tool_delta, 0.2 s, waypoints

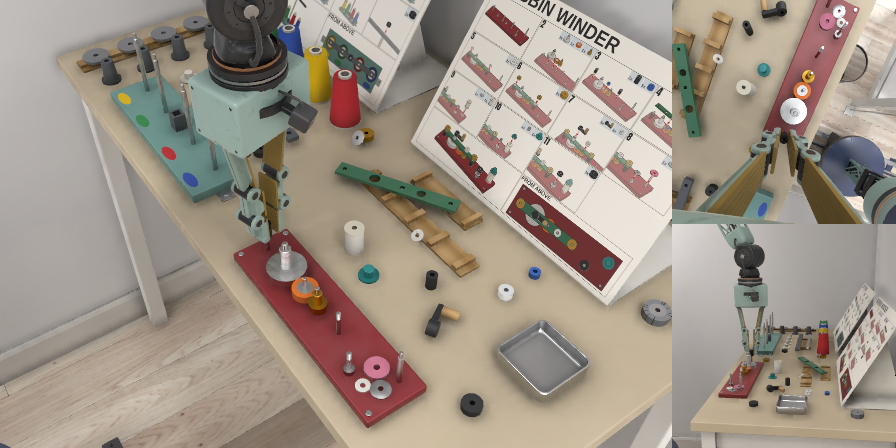R -104 707 712, 0 100 0, -66 0 -76, 14. Camera 1602, -1 71 70, 100 1 0

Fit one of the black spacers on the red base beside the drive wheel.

R500500505501500500493
